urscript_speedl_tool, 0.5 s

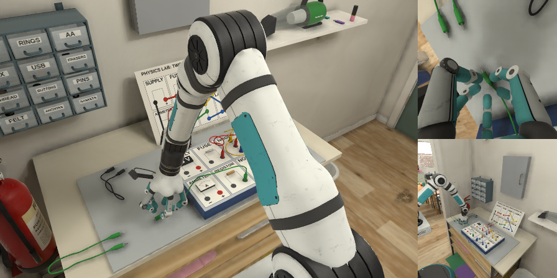R -139 769 595, -22 96 -19, 73 29 62, 36, tips 0 -26 133, 20 -7 142, 15 21 133, -15 21 133, -20 -7 142. Base. Camera 811, 1 63 77, 100 -1 0

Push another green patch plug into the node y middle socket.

speedl(in_tool([-0.001, 0.012, 0.038, 0.00, 0.00, 0.00]), a=5)
rq_move(198)
set_thumb([0.000, 0.000, 0.000])
set_index([-0.002, 0.002, -0.001])
set_middle([0.000, 0.000, 0.000])
set_ring([0.000, 0.000, 0.000])
set_little([0.005, 0.003, -0.002])
set_base([0.000, 0.000, 0.000])
